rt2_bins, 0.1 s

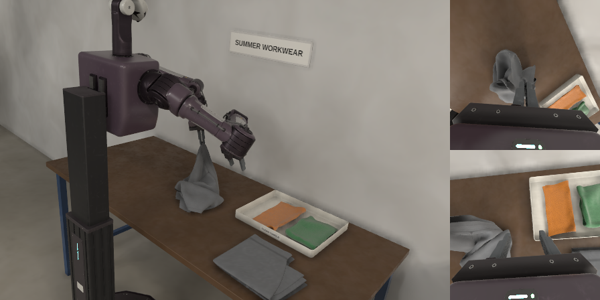R 502 -243 1050, 45 0 -89, -2 -100 -1, 60. L 556 36 1070, 13 -12 -98, 68 -71 17, 3. Base. Camera -802 -1220 1757, 72 59 -36, 65 -75 8

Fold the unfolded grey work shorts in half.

0 126 130 130 128 123 135 116 127 130 138 125 124 134 243 128 128 128
